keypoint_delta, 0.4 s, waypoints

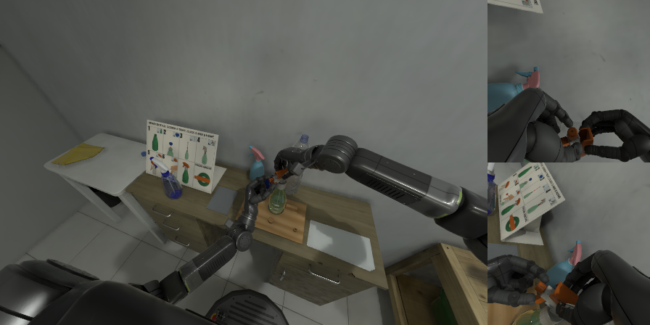R 135 431 398, -12 99 11, -49 -15 86, 17, tips 15 30 125, 20 63 125, 3 61 124, -13 59 121, -28 60 109. L 93 463 382, 80 -51 30, 38 5 -92, 13, tips 15 -27 124, 15 -67 126, 7 -43 74, -10 -40 66, -21 -39 60. Base. Head 17 43. Camera 689, 0 69 72, 100 0 0

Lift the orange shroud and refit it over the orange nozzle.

R499501500492497513506502488t501536483i500480492m501490496r501497499l500500500 L500500500502500496499500504t500500500i499500500m500500500r500500500l500499499 B500500500
